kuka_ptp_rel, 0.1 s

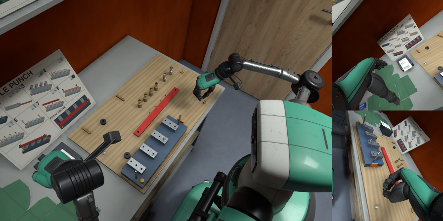R joints 132 101 -114 130 100 -64 -16, 399 -292 954, 0 -1 -100, 71 70 0, 5, tips 15 36 124, 24 57 126, 6 55 125, -10 41 61, -22 40 56. L joints 104 60 -41 96 75 -110 26, 491 338 1221, 0 0 -100, -100 0 0, 96, tips 15 12 123, 21 -106 124, 4 -106 125, -13 -107 122, -28 -104 102. Torso joints 206. Base. Camera 228 393 1813, 25 -50 -83, -83 -55 8

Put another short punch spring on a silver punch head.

R: PTP_REL {A1 -0.27, A2 -4.55, A3 1.20, A4 0.97, A5 -0.92, A6 1.20, A7 5.79}
R: GRIP(0.0)
R: SET_ring({ring_x 0.0, ring_y 0.4, ring_z -1.4})
